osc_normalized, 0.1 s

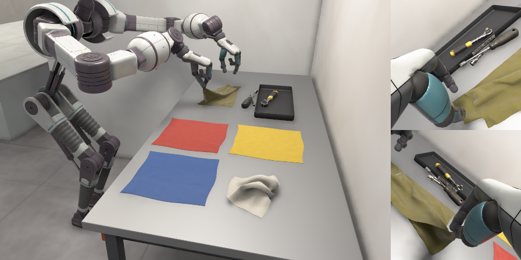R 728 -39 967, 13 3 -99, 97 18 13, 0, tips 12 56 149, 27 61 153, 9 56 79. L 811 233 964, 0 -1 -100, -98 18 0, 20, tips 21 -30 153, 22 -86 155, 8 -55 93. Base. Camera 1040 -1446 1435, -22 87 -44, 97 24 0

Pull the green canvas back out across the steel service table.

[0.000, 0.000, 0.000, 0.000, 0.000, 0.000, 1.00, 0.000, 0.000, 0.000, 0.000, 0.000, 0.000, 0.000, 0.000, 0.000, -0.012, -0.014, 0.000, 0.000, 0.000, -0.083, 0.67, 0.000, 0.000, 0.000, 0.000, 0.000, 0.000, 0.000, 0.000, 0.000, 0.000, 0.000, 0.000]
